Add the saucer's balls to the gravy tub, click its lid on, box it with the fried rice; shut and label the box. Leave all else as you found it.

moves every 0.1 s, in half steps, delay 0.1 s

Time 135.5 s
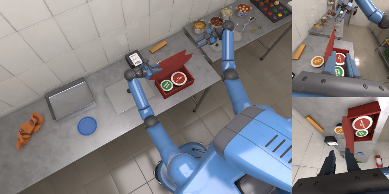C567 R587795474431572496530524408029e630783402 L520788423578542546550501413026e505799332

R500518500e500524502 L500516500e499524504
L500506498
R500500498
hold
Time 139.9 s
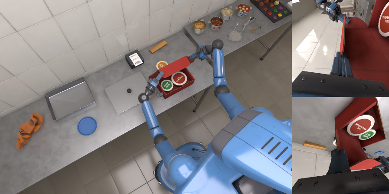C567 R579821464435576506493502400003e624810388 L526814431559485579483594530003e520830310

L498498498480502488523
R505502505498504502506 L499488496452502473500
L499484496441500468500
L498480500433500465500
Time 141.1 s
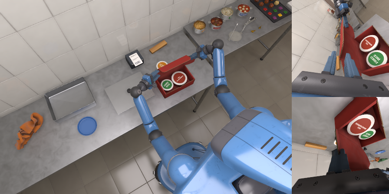C567 R580821465435576507491501400003e625810389 L517803423564529571508590456026e511822318

L484496499539540575500
L482496501541540575503
L482496501539538575500
L482496501539538575500
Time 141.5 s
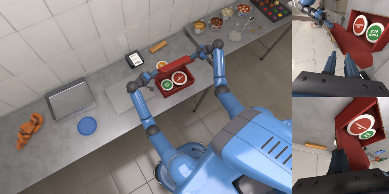C567 R580821465435576507491501400003e625810389 L513802423563546563448585490029e508814324

L481498503541540575500
L481500504541540575500
L483504505539540575500
L481508503539542573500
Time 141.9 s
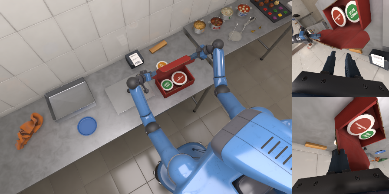C567 R580821465435576507491501400003e625810389 L509802424552560562415541532029e508811327

L477522502534548570500
L475536503528552568500
L477544504522552563500
L484546501518544554500
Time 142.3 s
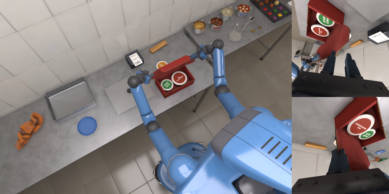C567 R580821465435576507491501400003e625810389 L504809424542570558427488567029e508810328

L492526500510524531500
L498508500
hold
hold
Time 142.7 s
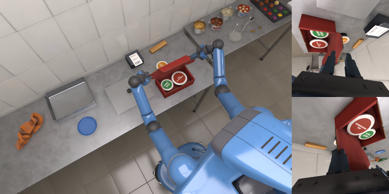C567 R580821465435576507491501400003e625810389 L503813424538572557437475573029e509810328

L511512516500502500500
L521526530500506500500
L522530533
L519526528502502502497
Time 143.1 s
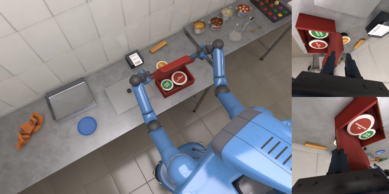C567 R580821465435576507491501400003e625810389 L506817429540572556439475575029e510809329

L517522519500498500497
L514520511496492497500
L513512498491478492497
L514504489488466488500
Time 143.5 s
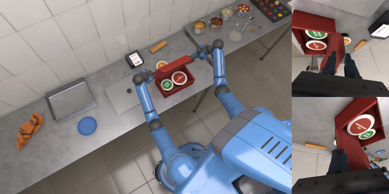C567 R580821465435576507491501400003e625810389 L509821431537573557432479571023e513810329

L515502485487462485497
R500504500498506502500 L519502487489460484500
R497502495500528502500 L520502490490458486497
R494502489500550502500 L520502490492454488500
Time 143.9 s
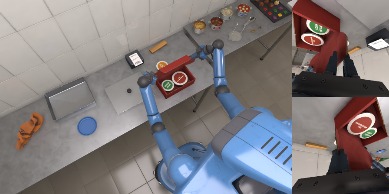C567 R580821465436576512482501402003e625813386 L512822428527575561412493548017e518816326

R491502484500562502500 L522500492496444491497
R491502484500564502500 L523500494499438494500
R489504486499562504500 L524500501501434496497
R486502487497560504500 L526502505502434498500
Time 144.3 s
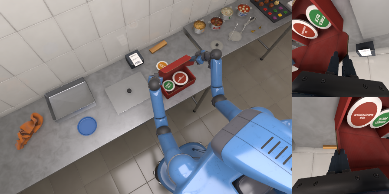C567 R578821462448575541439501420002e621825374 L517822427502575566400498504013e528822323

R486504487499558504500 L525502507502434498497
R484504487501556504500 L523504506502436498500
R487504485501554504500 L523504506504440499497
R489506486503548507500 L522504504508446502500
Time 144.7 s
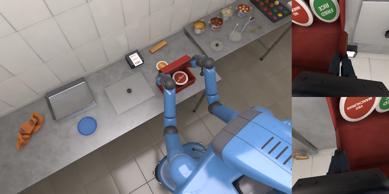C567 R576822459468573561411500454002e615830365 L522822427471574561409500458007e539822324

R496512479514534513500 L519510496517458505497
R506520471525520517500 L521518486527474509500
R514526468532512516500 L521524474532486514500
R516528470533504517500 L518528471535494519500
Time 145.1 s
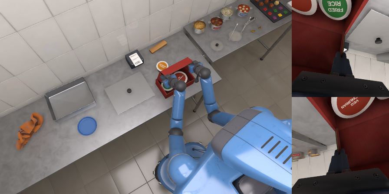C567 R577824453471557577405495469002e618839349 L527824424452559565421504439003e546828316

R515530474533500517500 L513532474535500521500
R513530476533496517500 L511534474533504521500
R512532478534494515500 L507538475530508522500
R512532478535490511500 L505540476530510524500
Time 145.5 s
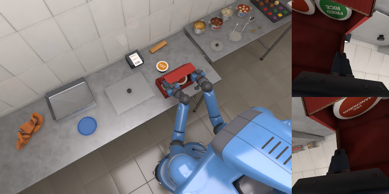C567 R580830447464530588407491465002e627845328 L530830418447530579419507442003e546838298

R512530482533486506500 L502538480526512523506
R511528486532486502500 L501536484518514524517
R510520492522492500500 L500528490511512516500
R505508497508496500500 L499518496503506507500
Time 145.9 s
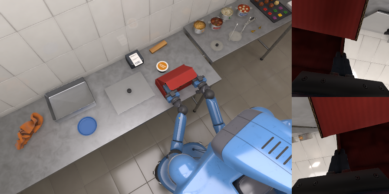C567 R583835444455508589411497455003e631846317 L530837414451507587413502451014e543843285

hold
R500502500
hold
hold
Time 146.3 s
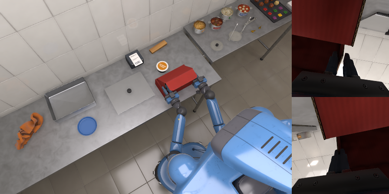C567 R583836444454508588411498454002e631846317 L530837414452507587413501452020e543843285

hold
L512498478
L523496454500500500503
L521500435502498500500
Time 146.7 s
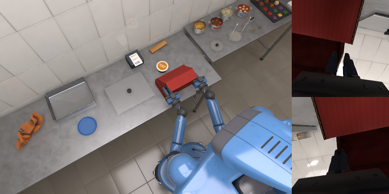C567 R583836444454508588411498454002e631846317 L533837409452507587412501452020e543844281

L511502423504494499512
L494490415507490495500
L479468421507486493514
L469436451503476486500
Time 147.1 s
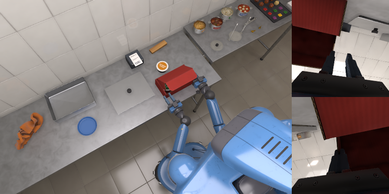C567 R583836444454508589411498454002e631846317 L532834392446505584416506446038e540846267

L468416486494468478504
L483420513489466473500
L499436526487468471500
L516458536489474461500
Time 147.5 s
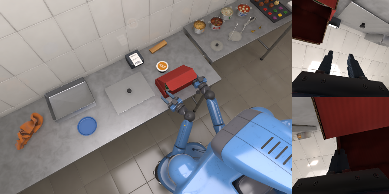C567 R583835444454508588411498454002e632846317 L528818392430522568433516427042e547843285

L529478542493482452500
R500502502500502500500 L538490548495486450500
L543494551495486450504
L547496552494486448500
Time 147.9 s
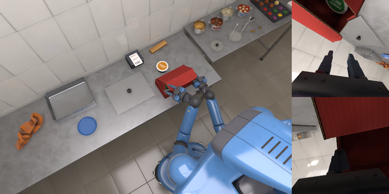C567 R583836444454508589411498455002e632846317 L536815402436550558452533419042e554833307

L549496552496488448505
L549496552496488448500
L549494552496488448500
L549494552496488448500
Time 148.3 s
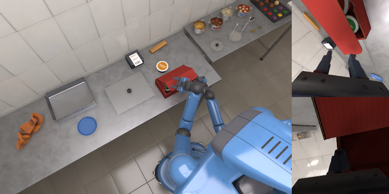C567 R583836444454508589411498454002e632846316 L547814414455574550476544414047e556820324

L548494548495488450503
L543496541491488451500
L538502534489490451503
L537504531487492451500
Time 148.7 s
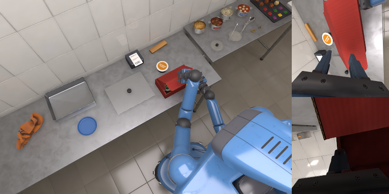C567 R583836444454508589411498454002e632846316 L557813423481589542502543410053e554807335

L537504530485492448500
L535502529487490451500
L534502527488490455500
L521502518493494472500
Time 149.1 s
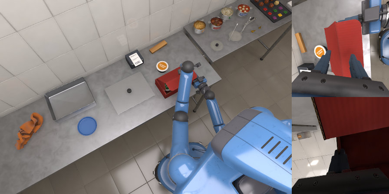C567 R583836444454508589411498454002e632846316 L565813429512594531521528407053e549798342

L505502507498500489503
hold
hold
hold
